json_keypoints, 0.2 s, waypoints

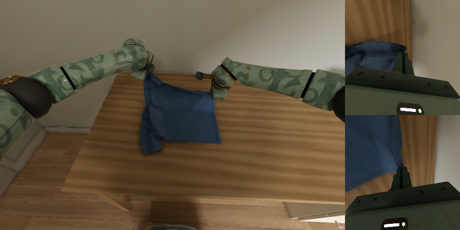R 665 -154 914, 52 0 -85, 85 0 52, 4. L 721 147 975, 68 0 -74, 70 -33 64, 4. Base. Head 3 50. Camera 149 4 1356, 64 3 -77, 5 -100 0
{"right": {"points": [602.6, -154.0, 1016.5, 655.4, -154.0, 908.1, 675.6, -154.0, 920.5]}, "left": {"points": [640.1, 146.5, 1063.8, 729.6, 142.7, 983.0, 713.1, 150.5, 967.9]}, "base": [0.0, 0.0, 0.000], "head": [0.051, 0.872]}

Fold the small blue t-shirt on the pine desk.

{"right": {"points": [622.4, -153.0, 993.4, 679.6, -152.8, 887.3, 697.8, -152.8, 899.4]}, "left": {"points": [664.6, 147.5, 1037.0, 755.8, 143.3, 958.4, 741.6, 150.8, 944.4]}, "head": [0.048, 0.870]}
